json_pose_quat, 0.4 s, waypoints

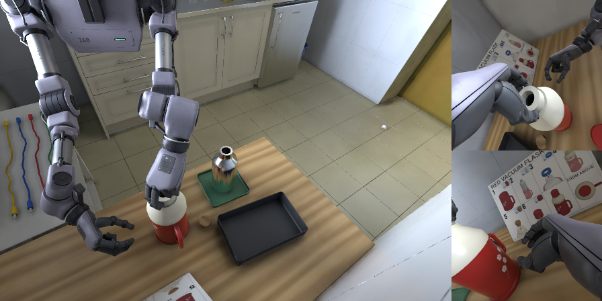R 708 66 87, 0 91 -42, 100 0 0, 28, tips 15 26 124, 22 68 126, 5 68 125, -11 40 66, -27 38 59. L 671 183 222, 0 1 -100, -84 54 0, 49, tips 16 -14 125, 23 -79 125, 5 -78 125, -12 -41 57, -27 -39 52. Base. Camera 1031 241 776, -65 18 -74, 19 98 7
{"right": {"position": [0.708, 0.066, 0.087], "rotation": [0.382, -0.597, -0.596, -0.379], "gripper": 0.028, "thumb": [0.015, 0.026, 0.124], "index": [0.022, 0.068, 0.126], "middle": [0.005, 0.068, 0.125], "ring": [-0.011, 0.040, 0.066], "little": [-0.027, 0.038, 0.059]}, "left": {"position": [0.671, 0.183, 0.222], "rotation": [0.004, -0.477, 0.879, 0.004], "gripper": 0.049, "thumb": [0.016, -0.014, 0.125], "index": [0.023, -0.079, 0.125], "middle": [0.005, -0.078, 0.125], "ring": [-0.012, -0.041, 0.057], "little": [-0.027, -0.039, 0.052]}, "base": [0.000, 0.000, 0.000]}

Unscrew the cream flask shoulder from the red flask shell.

{"right": {"thumb": [0.015, 0.025, 0.124], "index": [0.022, 0.069, 0.126], "ring": [-0.012, 0.040, 0.065], "little": [-0.027, 0.038, 0.058]}, "left": {"position": [0.671, 0.183, 0.221], "rotation": [-0.001, -0.080, 0.997, -0.002], "gripper": 0.034, "thumb": [0.015, -0.040, 0.120], "index": [0.022, -0.064, 0.123], "middle": [0.005, -0.065, 0.122], "ring": [-0.012, -0.043, 0.056], "little": [-0.027, -0.040, 0.051]}}
